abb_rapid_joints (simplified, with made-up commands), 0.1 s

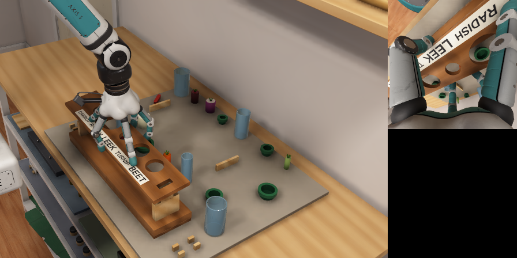R joints 3 11 134 3 30 -6, 453 -11 997, 9 2 -100, 100 2 9, 100, tips 0 -65 146, 108 -36 134, 31 44 146, -31 44 146, -107 -36 134. Torso joints 754. Base. Camera 3 -905 1729, 49 65 -58, 82 -58 4
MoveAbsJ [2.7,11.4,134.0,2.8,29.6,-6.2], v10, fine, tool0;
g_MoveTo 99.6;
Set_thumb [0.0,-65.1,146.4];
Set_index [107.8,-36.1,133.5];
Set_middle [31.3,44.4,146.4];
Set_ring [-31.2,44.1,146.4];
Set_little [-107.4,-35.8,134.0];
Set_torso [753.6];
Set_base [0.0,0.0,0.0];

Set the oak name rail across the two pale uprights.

MoveAbsJ [2.6,12.3,133.5,2.9,29.2,-6.2], v40, fine, tool0;
g_MoveTo 84.5;
Set_thumb [0.0,-31.4,140.7];
Set_index [101.9,-33.1,138.4];
Set_middle [32.3,17.4,141.4];
Set_ring [-31.5,16.3,140.4];
Set_little [-99.4,-32.7,140.0];
Set_base [0.2,0.1,0.0];
